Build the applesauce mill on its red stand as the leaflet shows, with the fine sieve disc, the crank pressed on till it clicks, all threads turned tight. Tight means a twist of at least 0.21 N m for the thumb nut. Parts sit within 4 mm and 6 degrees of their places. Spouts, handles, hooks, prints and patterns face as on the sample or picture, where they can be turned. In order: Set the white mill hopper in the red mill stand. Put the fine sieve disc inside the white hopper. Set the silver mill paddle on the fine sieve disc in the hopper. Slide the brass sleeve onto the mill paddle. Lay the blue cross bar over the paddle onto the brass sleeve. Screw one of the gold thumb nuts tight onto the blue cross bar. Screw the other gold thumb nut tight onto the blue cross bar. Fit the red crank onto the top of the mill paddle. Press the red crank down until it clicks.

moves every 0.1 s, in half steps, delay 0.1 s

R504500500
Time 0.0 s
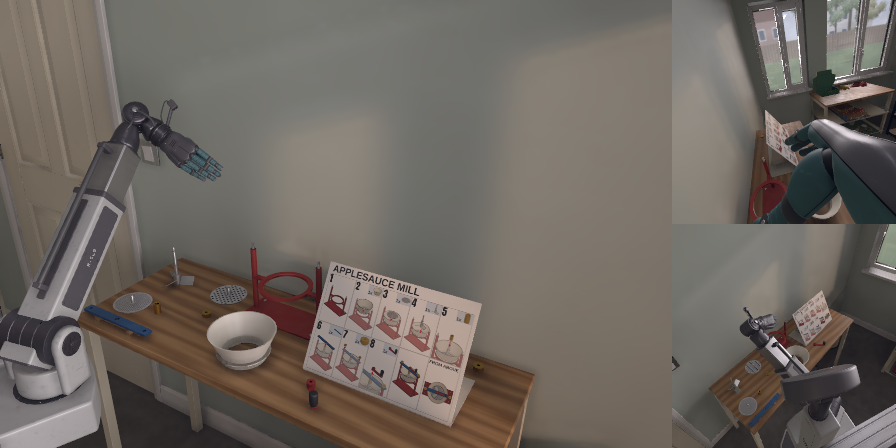C524 R416622619562568539553500415093t515490622i521603619m504605623r487605619l472601598e362607604

R504496500
R503488499e500488500
R503476499e500476500
R504466500e500466500
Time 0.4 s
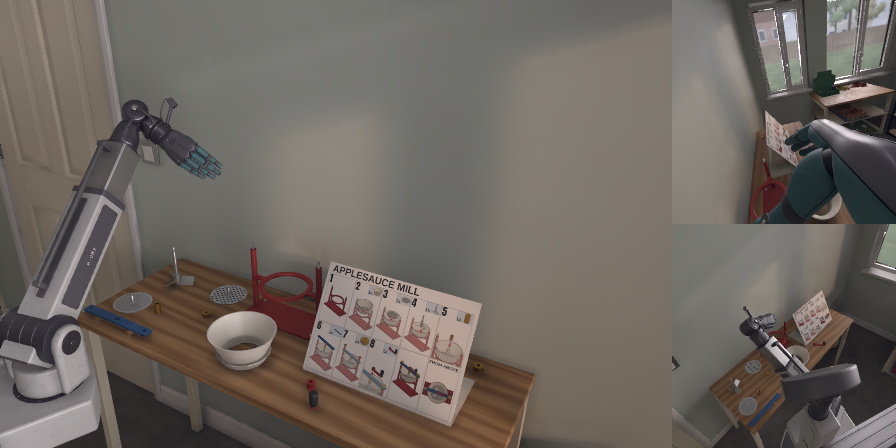C524 R416620619563568539553500415093t515490622i521603619m504605623r487605619l472601598e362606604

R505458498e502458501
R504450497e500450500
R503452499e500452500
R504456500e500454500
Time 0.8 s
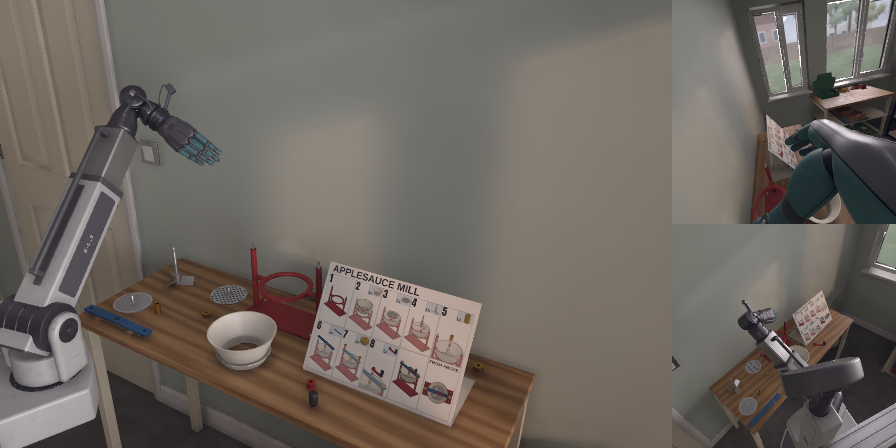C524 R416609618563568539553500415093t515490622i521603619m504605623r487605619l472601598e362597604

R504458500e500456500
R504454500e500454500
R504458500e502458501
R505460498e500460500
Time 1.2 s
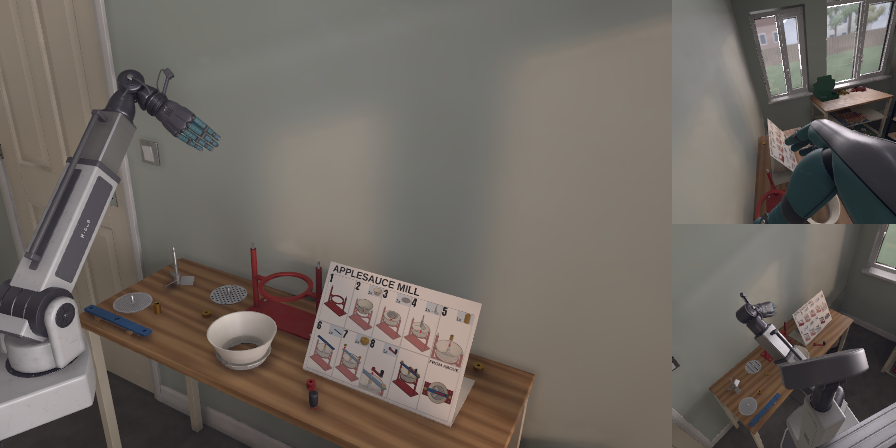C524 R416600619563568539553500415093t515490622i521603619m504605623r487605619l472601598e362586605

R505458498e501456498
R504458500e500456500
R503454499e500454500
R503454499e500454500
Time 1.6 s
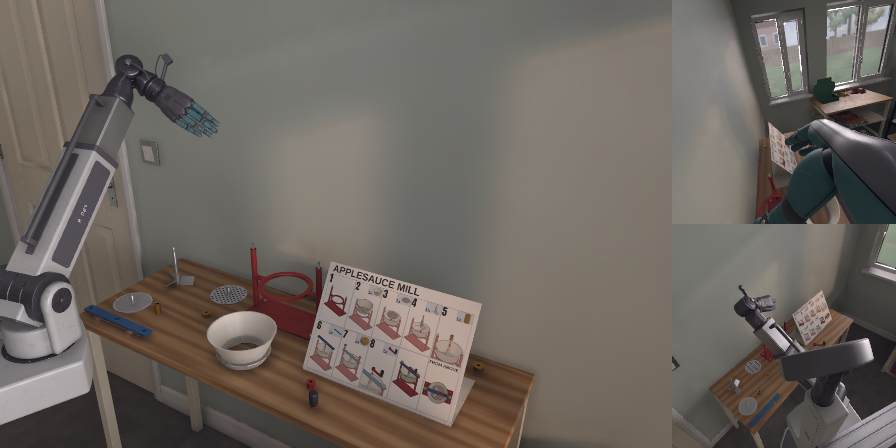C524 R416590619563568539553500415093t515490622i521603619m504605623r487605619l472601598e362577605

R505456498e500456500
R505458498e500456500
R504460500e501458498
R504468500e500466500
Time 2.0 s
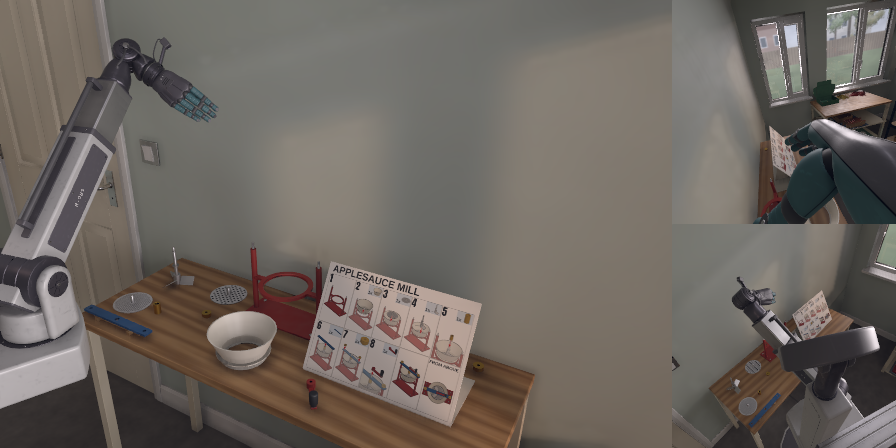C524 R416580618563568539553500415093t515490622i521603619m504605623r487605619l472601598e362567604

R504480500
hold
hold
hold
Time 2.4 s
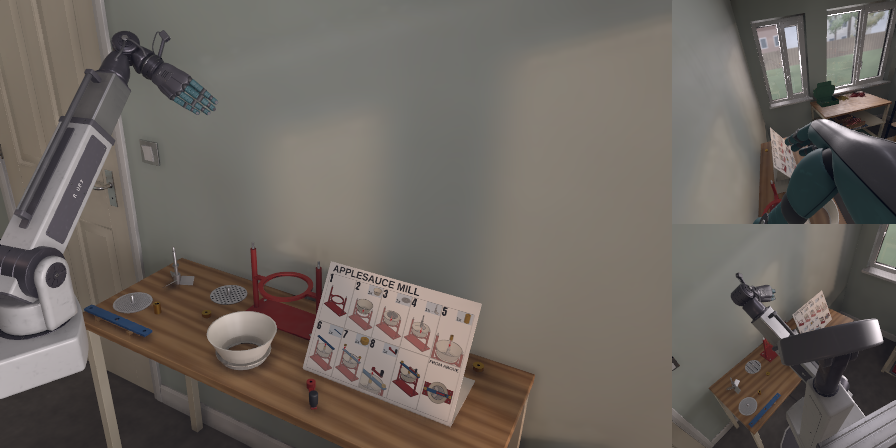C524 R416577619563568539553500415093t515490622i521603619m504605623r487605619l472601598e362563605

hold
hold
B496500500
B485501500
B470502500
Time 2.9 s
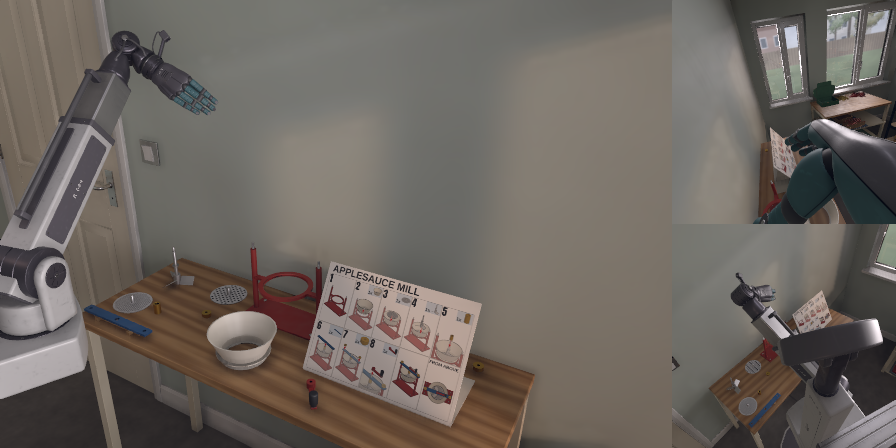C524 R416577618562568538553500415093t515490622i521603619m504605623r487605619l472601598e361562604

B457502500
B448503501
B445503501
B448503500
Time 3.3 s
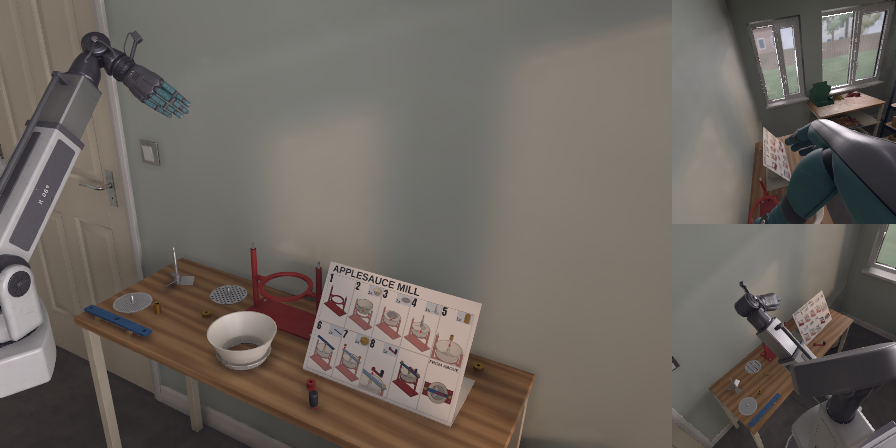C524 R398577608562568539553500415093t515490622i521603619m504605623r487605619l472601598e346562595

B457502500
B469502500
B484501500
hold
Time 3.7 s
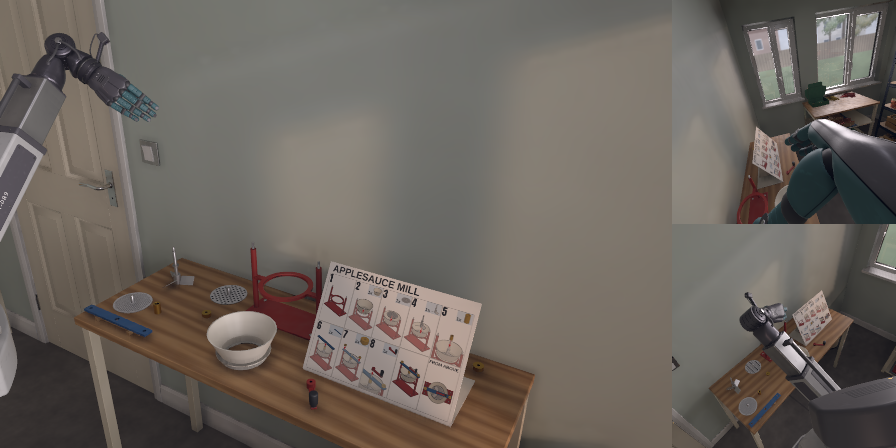C524 R384577598563568539553500415093t515490622i521603619m504605623r487605619l472601598e331563585

hold
hold
hold
hold
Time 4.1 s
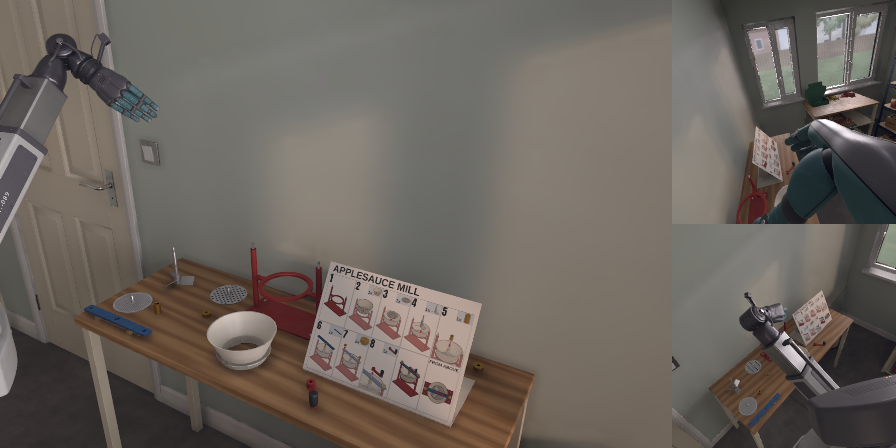C524 R384577599562568539553500415093t515490622i521603619m504605623r487605619l472601598e330562585

hold
hold
R519526482t500502500i500498501m500498500r500498500l500498501
R533554462t500506500i500495502m500494500r500494500l500496502
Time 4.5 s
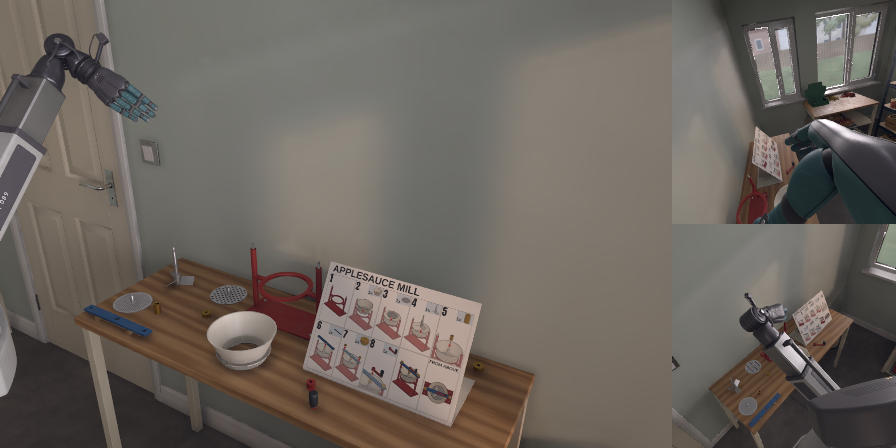C524 R384577598563568539553500415093t515490622i521603619m504605623r487605619l472601598e329562584

R543572451t500509500i500492502m500491500r500491500l500494503
R545578446t500511500i500490503m500489500r500490500l500494503
R548584445499502502500t500511500i500490502m500489500r500489500
R547584447500506504500t500511500m500489500r500489500l500495502
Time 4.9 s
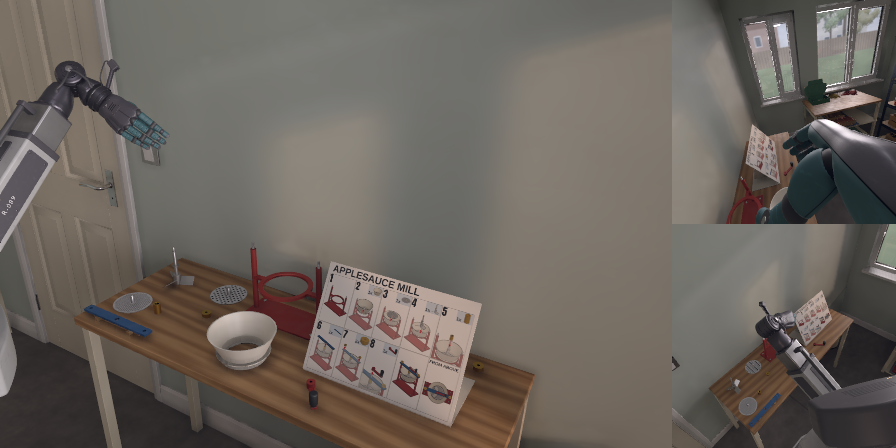C524 R393594588562568539553500415079t515501622i521594622m504595623r488595620l472595602e335576575

R544586452499514513500t500510500i500493501m500489500r500489500l501494502
R541590455500524520500t500509500i500492501m500489500r500489500l501494502
R538592461500528524500i500493500m500493500r500490500
R534594465502530525500t500505500i500492500m500495500r500496500l500496502
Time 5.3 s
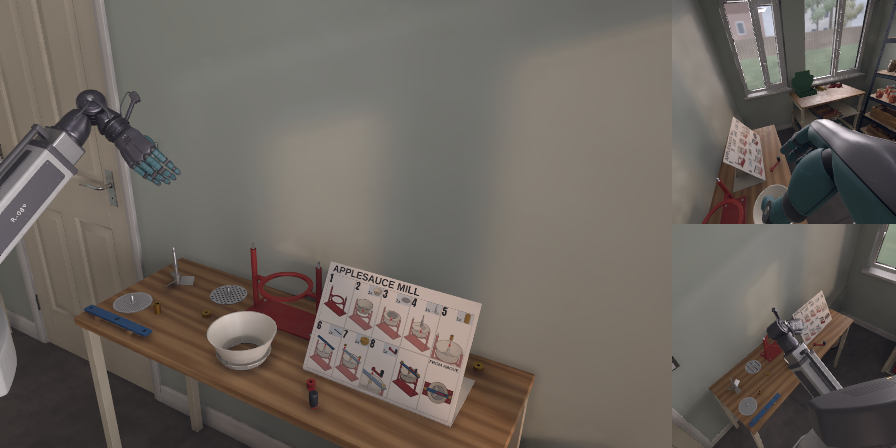C524 R401613577560574531541505409055t515512622i521584623m504581623r488581620l472588604e344590569

R529598472504528524500t500505500i500497500m500496500r500497500l500496502
R524602476504528524500t500504500i500497500l500494502
R524602478504526524500t500499500i500497500l500496501
R524602478506526525500t500500499l500496501
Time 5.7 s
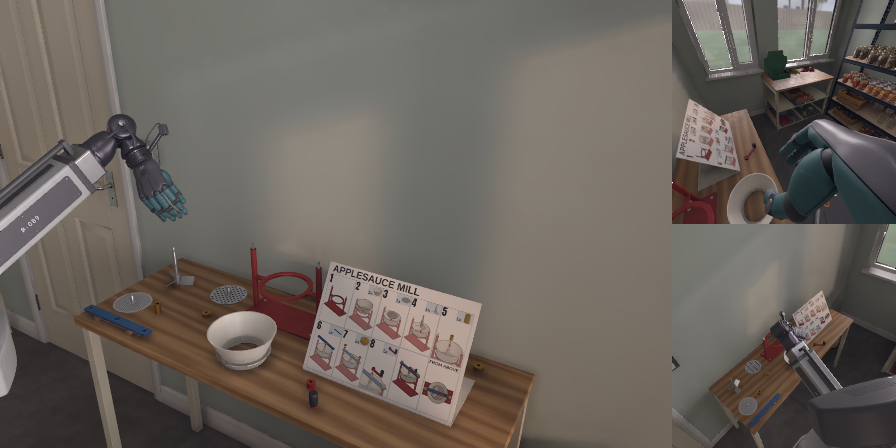C524 R406636571551583522520513403045t515518622i521579623m504576623r488577620l472583606e356601569

R524602478509526524500t500501500l500496501
R524602476510526522500t500503500i500498500m500499500
R523602475510524520500t501512498i500492499m500496499
R523602475512522521500t500501500i500499500m500501500
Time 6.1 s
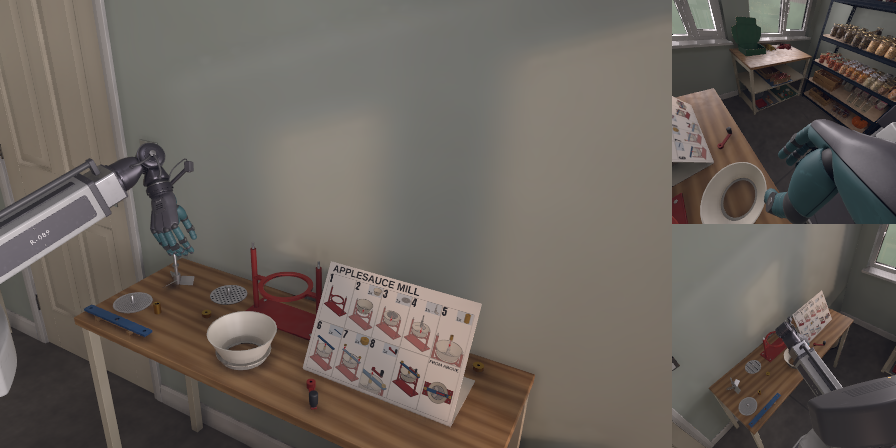C524 R411659566541589519498522402042t515519622i521576623m504576623r488577620l472578607e369615568

R523602475513524519500i500502500m500501500
R524602476513524519500
R523602473516522518500i500502500
R523602473517522517500
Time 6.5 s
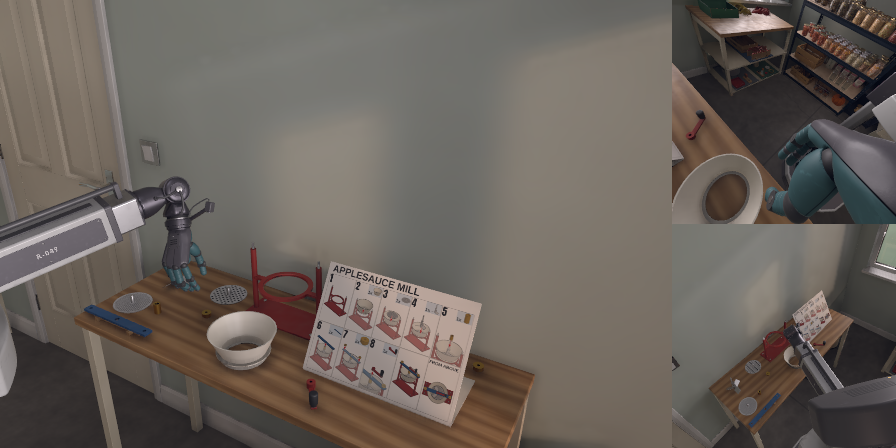C524 R415682560532592522477530407041t515520622i521576623m504576623r488577620l472578607e381630563

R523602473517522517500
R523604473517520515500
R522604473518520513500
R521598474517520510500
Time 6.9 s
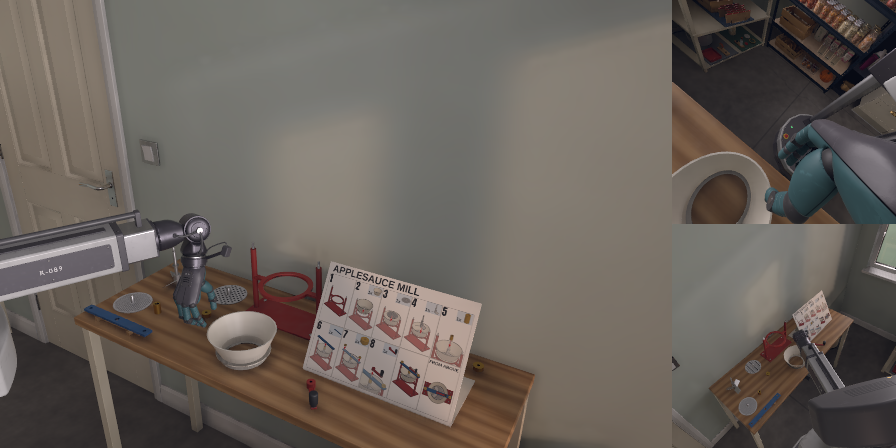C524 R419705555525592530459538417041t515520622i521576623m504576623r488577620l472578607e392646554

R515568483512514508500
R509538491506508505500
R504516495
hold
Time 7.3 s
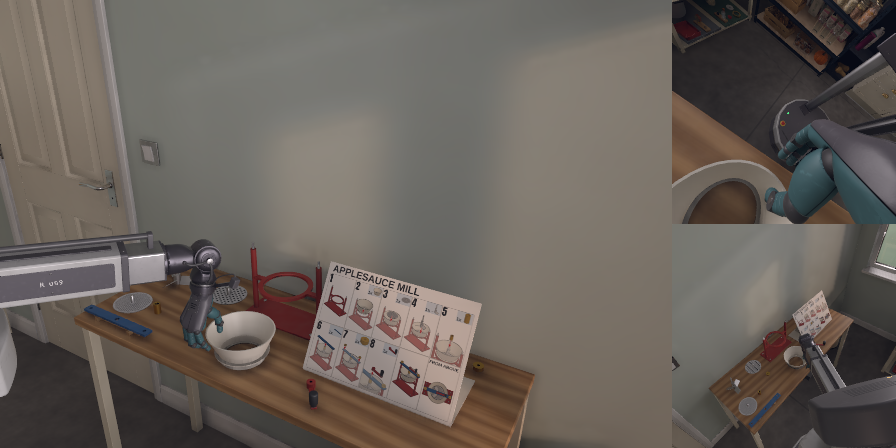C524 R422718552524591535449542425041t515520622i521576623m504576623r488577620l472578607e398658548

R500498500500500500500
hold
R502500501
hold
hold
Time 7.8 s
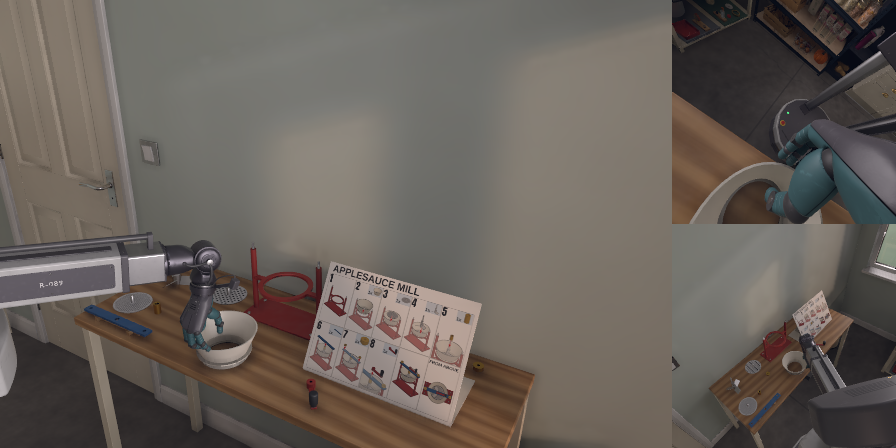C524 R422718552524591535449542425041t515520622i521576623m504576623r488577620l472578607e399658547

R490496493500492500500
R477494487500484500500
R470494484500482500500
R470494484500482500500
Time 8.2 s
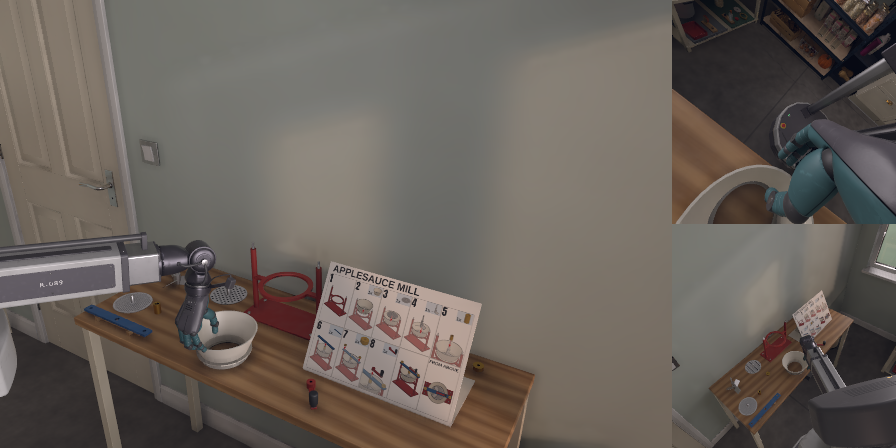C524 R418717550521591537455542422041t515520622i521576623m504576623r488577620l472578607e396658546

R475496486500484500500
R483498490500488500500
hold
hold
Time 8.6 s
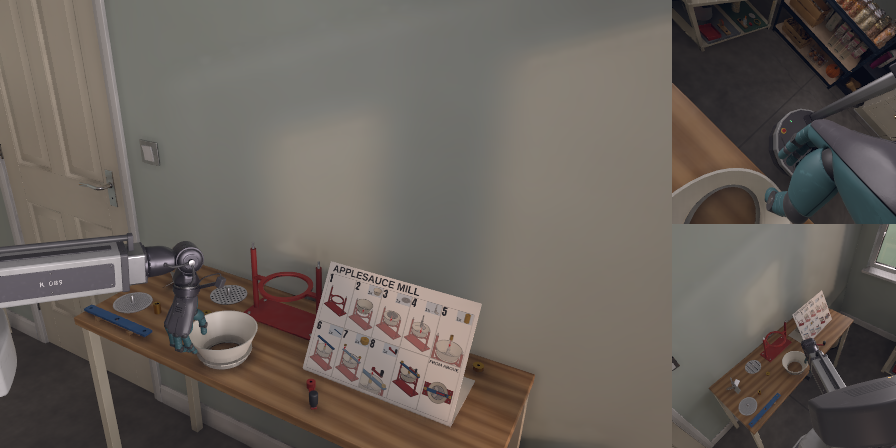C524 R413716547518590539463543417041t515520622i521576623m504576623r488577620l472578607e389657543

hold
hold
hold
R506520507t500504500i500497500m500497500r500496500l500497500
R508540515499500502500t500505500i500495500m500495500r500494500l500495501
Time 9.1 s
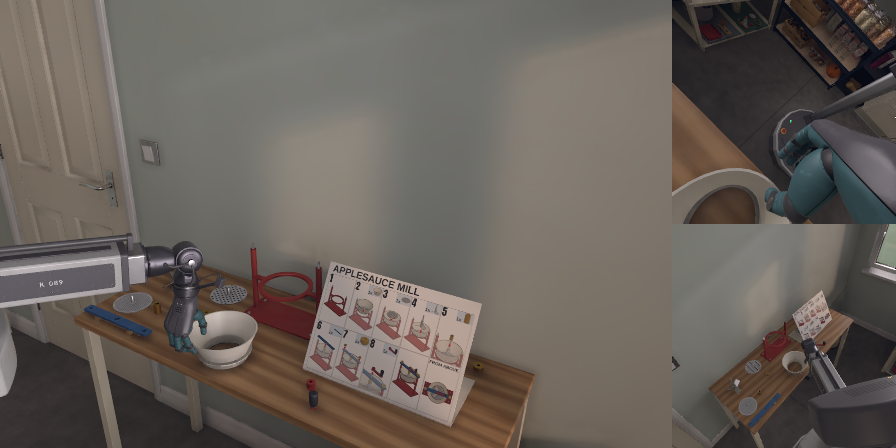C524 R413717548518591539463542417041t515520622i521576623m504576623r488577620l472578607e389657543

R510546520t500505500r500494500l500495501
R510544520t500504500i500495500m500495500r500494500l500494500
R508538517t500504500i500495500m500495500r500494500
R507532514t500504500i500495500m500495500r500494500l500496500
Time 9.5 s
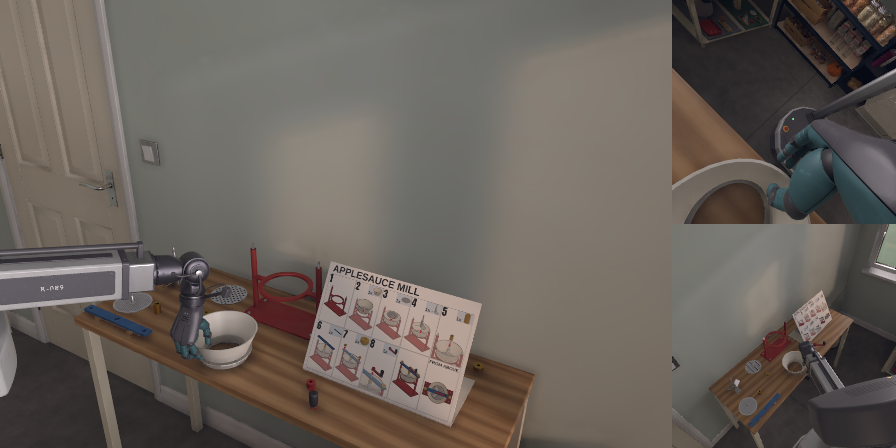C524 R415727552517591538463542417030t515525622i521570623m504570623r488569620l472571608e391664546

R506526511t500504500i500495500m500495500r500494500l500495500
R505520509t500504500i500495500m500495500r500494500l500494500
Rt500504500i500495499m500495500r500494500l500495500
Rt500505500i500495499m500495500r500494500l500495500
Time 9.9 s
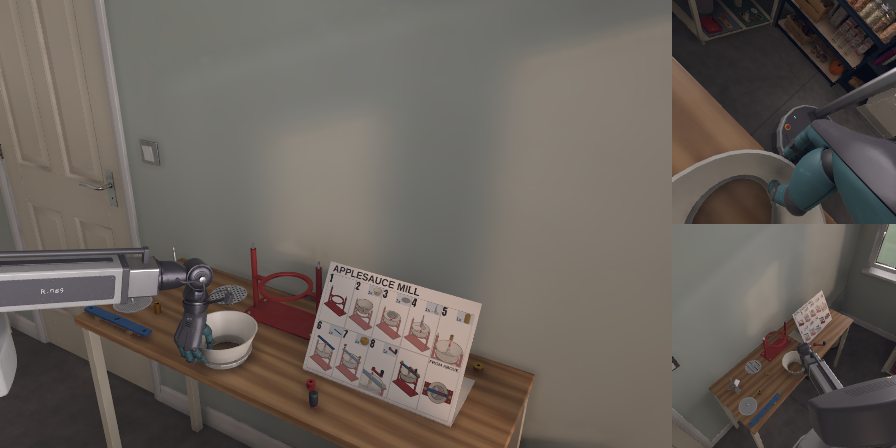C524 R416732554517591538463542417019t515530622i521564623m504563623r488562620l472565608e392669549

R503500499t500505500i500496499m500495500r500494500l500496500
Rt500505500i500499500m500495500r500494500l500495500
Rt500505500m500495500r500495500l500496500
Rt499505500m500495500l500495500
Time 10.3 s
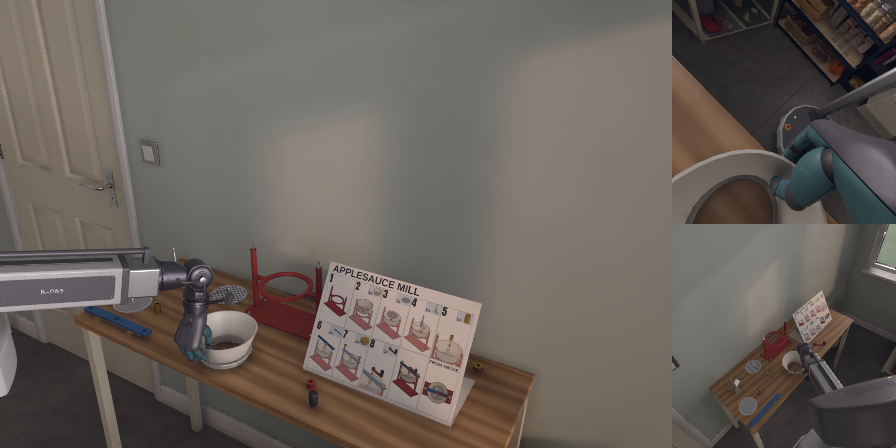C524 R416732554517591538463542417008t516535622i521560622m504557623r488554620l472559608e393670549

Rt499505500i500499500m500495500l500495499
Rt500505500m500500499
Rt500501500m500501500
Rt500500499i500496499
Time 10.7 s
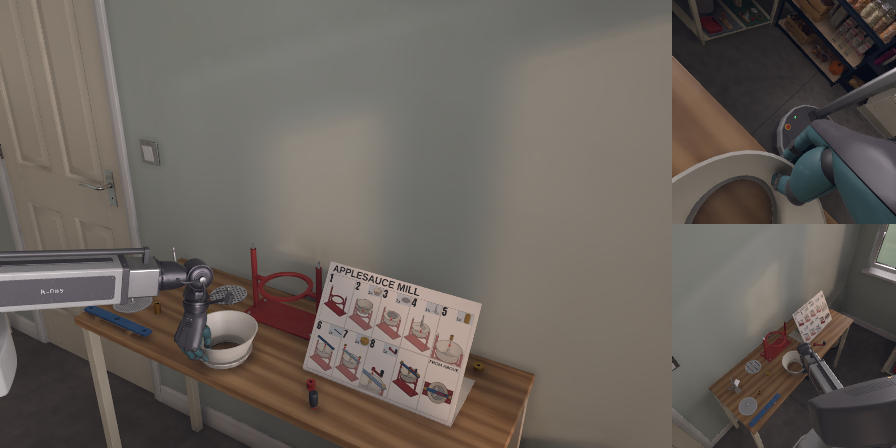C524 R416732554517591538463542417003t515539623i521559622m504555623r488552620l472554607e393670549

Ri500496499l500501500
Ri500496499
hold
Ri500498499
Ri500497499l500501501
Ri500498499l500506501
Rt501510496i500499500m500496498r500499500l501504501
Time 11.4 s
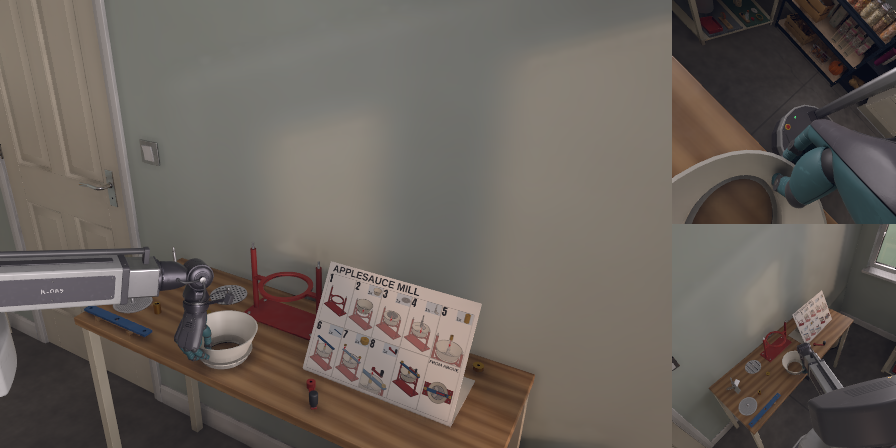C524 R416732554517591538463542417001t515539622i521554621m504556623r488552620l472556607e393670549

Rt504528486i499489496m500491496l501500500
Rt507540473i498479491m501486493l501497499
Rt508541470i498475488m501484492r500499499l500496499
R500498500t508540470i498474487m502482491r501490496l500498500
